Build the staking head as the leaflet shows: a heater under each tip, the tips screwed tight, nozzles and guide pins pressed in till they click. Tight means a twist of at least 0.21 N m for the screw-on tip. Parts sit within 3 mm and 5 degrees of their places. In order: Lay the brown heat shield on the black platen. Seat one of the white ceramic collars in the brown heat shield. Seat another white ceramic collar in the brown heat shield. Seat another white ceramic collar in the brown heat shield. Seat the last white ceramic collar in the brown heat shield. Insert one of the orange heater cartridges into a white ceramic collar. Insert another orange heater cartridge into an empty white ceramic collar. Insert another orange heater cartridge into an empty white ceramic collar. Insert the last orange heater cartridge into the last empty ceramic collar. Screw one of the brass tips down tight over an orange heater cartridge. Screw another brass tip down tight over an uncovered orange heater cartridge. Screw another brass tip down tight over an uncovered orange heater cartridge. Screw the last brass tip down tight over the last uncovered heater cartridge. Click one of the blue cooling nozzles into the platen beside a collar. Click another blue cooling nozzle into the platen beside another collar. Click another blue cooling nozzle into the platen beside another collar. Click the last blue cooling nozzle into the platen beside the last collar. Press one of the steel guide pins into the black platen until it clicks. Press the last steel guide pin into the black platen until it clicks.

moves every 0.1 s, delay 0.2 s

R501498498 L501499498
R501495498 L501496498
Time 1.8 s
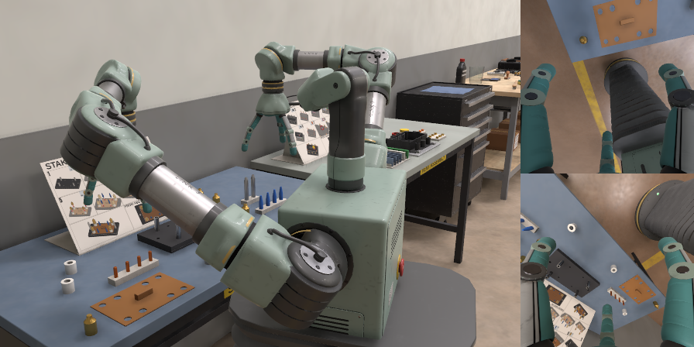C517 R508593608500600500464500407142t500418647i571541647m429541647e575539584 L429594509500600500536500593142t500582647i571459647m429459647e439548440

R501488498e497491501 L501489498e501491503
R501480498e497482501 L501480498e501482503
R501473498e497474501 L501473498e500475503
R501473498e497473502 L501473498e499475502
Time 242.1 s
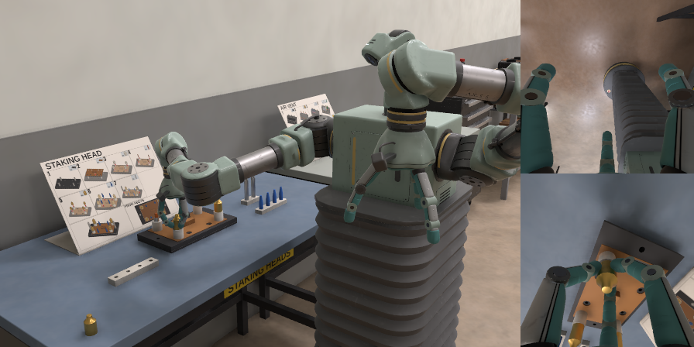C517 R434656622501600499431501572019t500483646i516504645m486513644e463604560 L556584448500600500401500515142t500582647i571459647m429459647e625540457

Rt501520489i468494480m519477483
Rt501509496i486496494m509491495
Rt500499500i500501500m500500501
Rt500498500i501501500m498500500
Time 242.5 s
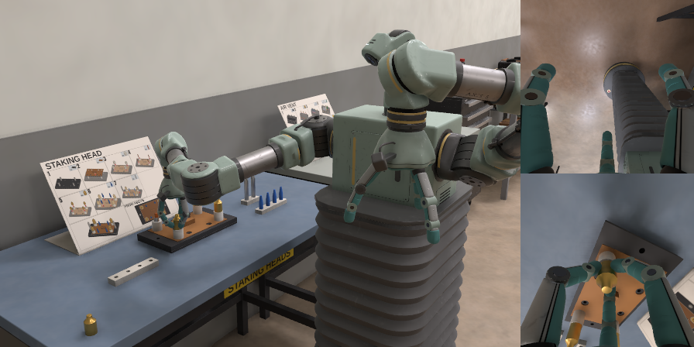C517 R434656622501600499430501571020t500482646i516504645m486513645e463604560 L556584448500600500401500515142t500582647i571459647m429459647e625540457

Rt500497500i501502500m497500500
Rt500497500i501502500m496501500
hold
Ri500502499m499500500
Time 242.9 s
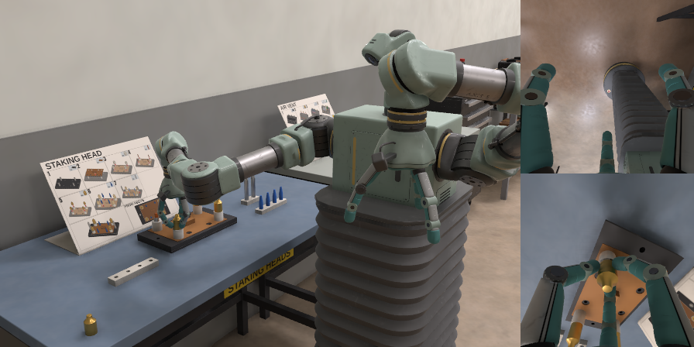C517 R435656623501600499430501571026t500479646i520505646m483514645e463604560 L556584448500600500401500515142t500582647i571459647m429459647e625540457

Rm501499500
R501488500t500495500i505506500m496500500
R501473500i506508501m495500501
R500461496500498500500t500495500i504506501m494500501
R500458491500496500500
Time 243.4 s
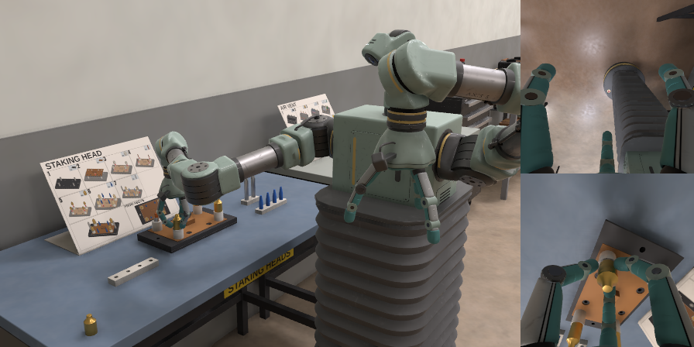C517 R435655623501600499430501572033t500475646i522510645m481514645e463601560 L556584448500600500401500515142t500582647i571459647m429459647e625540457

R496467475500485500500
R492479456500472501500
R488491438500458501500e529483454
R486500427500451501500
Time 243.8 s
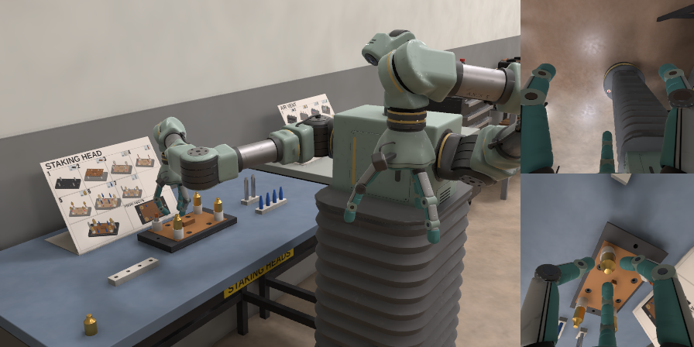C517 R434644620501600499426501568040t500472646i525514646m476514646e463592558 L556584448500600500401500515142t500582647i571459647m429459647e625540457

R485504422500447500500
R485507421500446500500
R484507421499445500500
R484508420499445500500e531496470
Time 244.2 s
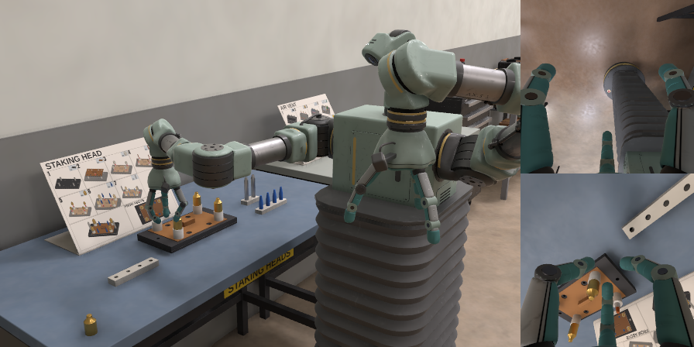C517 R430643597500600500403501523040t500472646i525514646m476514646e473588543 L556584448500600500401500515142t500582647i571459647m429459647e624540457

R485508421499446500500
R485507422500447501500
R487506433499454501500
R490505446499463501500
